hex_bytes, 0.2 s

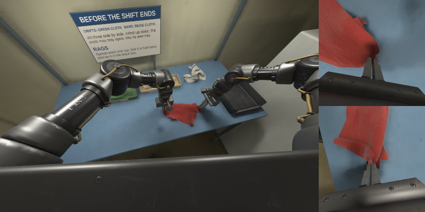R 297 624 401, -30 95 -7, -24 0 97, 2. L 34 657 396, 2 100 1, -98 2 -17, 5. Base. Head -3 57. Camera 671, 0 84 54, 100 0 0

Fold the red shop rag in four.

800800800800800800FFF800800800800800800FFF800800800800800
